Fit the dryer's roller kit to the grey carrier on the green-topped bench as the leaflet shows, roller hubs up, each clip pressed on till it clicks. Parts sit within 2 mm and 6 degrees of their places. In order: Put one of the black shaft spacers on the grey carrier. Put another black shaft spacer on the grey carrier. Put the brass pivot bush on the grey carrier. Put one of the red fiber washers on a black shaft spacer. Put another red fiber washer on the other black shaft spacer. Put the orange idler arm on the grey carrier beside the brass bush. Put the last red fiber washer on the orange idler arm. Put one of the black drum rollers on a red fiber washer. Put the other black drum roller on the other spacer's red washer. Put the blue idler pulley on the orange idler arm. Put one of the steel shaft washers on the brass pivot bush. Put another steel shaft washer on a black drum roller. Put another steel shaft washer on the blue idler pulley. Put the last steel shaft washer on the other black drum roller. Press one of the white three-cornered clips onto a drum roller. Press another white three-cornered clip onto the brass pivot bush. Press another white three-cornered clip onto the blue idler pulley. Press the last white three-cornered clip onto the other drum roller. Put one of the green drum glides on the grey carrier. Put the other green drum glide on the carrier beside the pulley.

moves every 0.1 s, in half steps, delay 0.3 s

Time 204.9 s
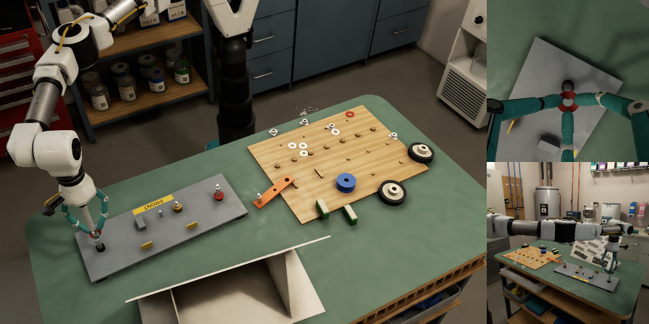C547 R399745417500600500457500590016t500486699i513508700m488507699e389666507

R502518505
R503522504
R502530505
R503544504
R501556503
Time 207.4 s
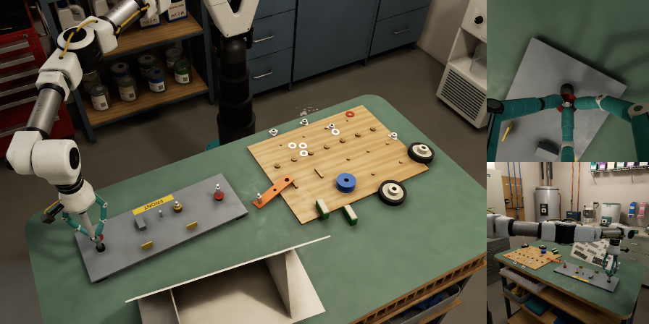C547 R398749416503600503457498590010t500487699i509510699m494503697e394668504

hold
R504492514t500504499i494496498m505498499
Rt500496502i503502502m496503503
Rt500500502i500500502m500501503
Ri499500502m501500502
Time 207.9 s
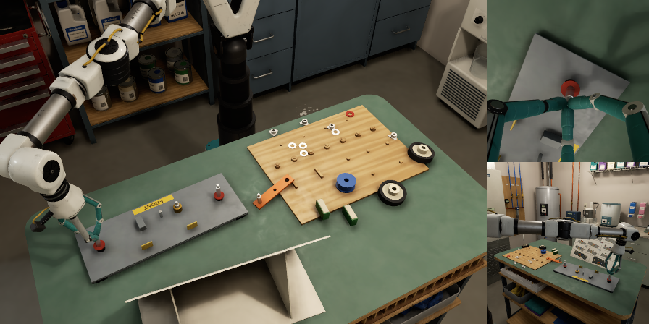C547 R398747415513599510457496590000t500492697i506503697m496502697e412670496

Rt500504500i497498500m504498500
Rt500498500i502502500m497502500
Rt500492500i508505499m491505499
Rt500488500i511507500m488507500
Rm491505500
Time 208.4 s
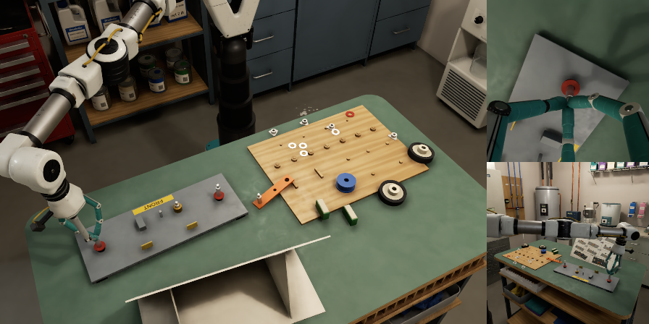C547 R398747415512599510457496590001t500492699i506503700m495503700e411670496

hold
hold
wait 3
R510476515500498500500t500498500i502501500m498501500
R521460520500496500500
R550454530499490497500
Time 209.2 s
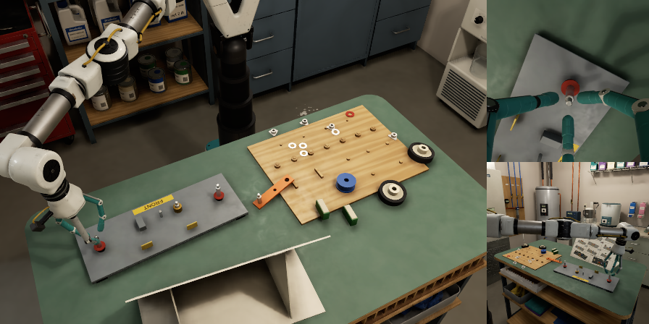C547 R398747415512599510457496590027t500480699i517510700m483510700e411670496

R579462543501482494500
R606474551500476491500
R627484551501474489500
R635490553501472489500
R636492556501472489500
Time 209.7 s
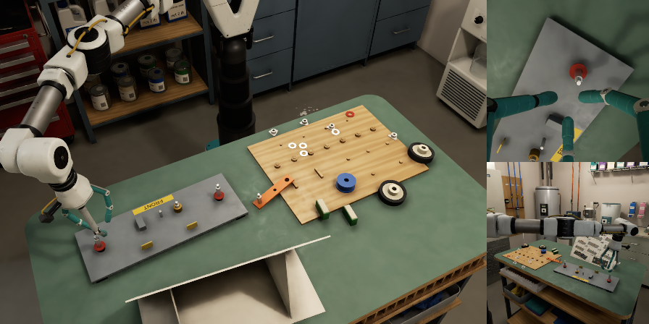C547 R408741420513598512450497586031t500479699i519511700m481511700e397664502

R636494556501470489500
R637496554501470489500
R637498554501472489500
R635498553501472487500
R635498553501472487500e527506485
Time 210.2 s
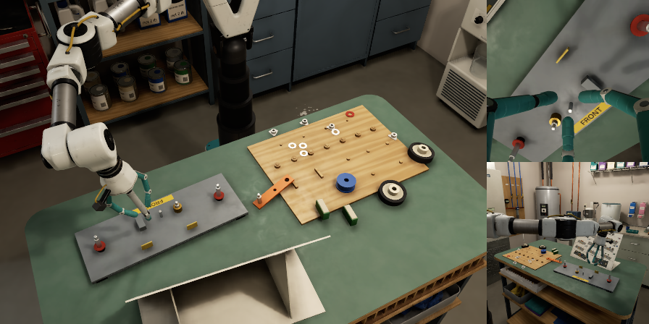C547 R432740428516598514435500576031t500479699i519511700m481511700e393664504

R633496552501472487500
R635496553500472488500
R635496553500472488500
R635498553500472488500
R635500553498472487500
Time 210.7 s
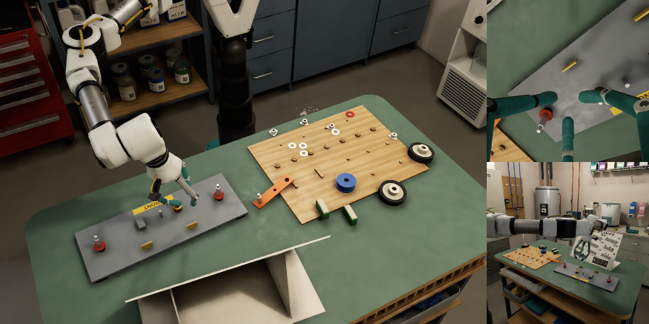C547 R461740439521596519421506561031t500478699i519511700m481511700e398665501

R635504553498472487500
R630508553498472487500
R622514548498474487500
R607522543500478488500e552520485
R582532534500484491500e542520489
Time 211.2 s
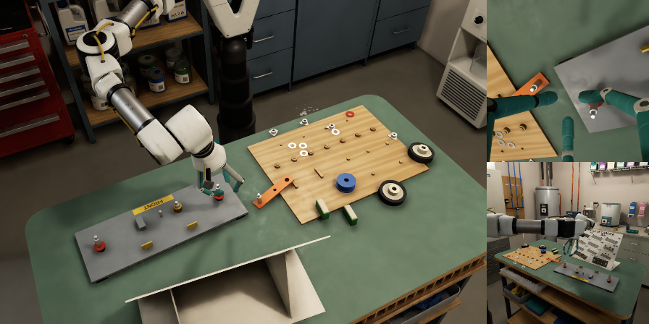C547 R486741448524595522412512546031t500478699i519511700m481511700e405667498

R556534524
R531526515499496497500
hold
hold
hold
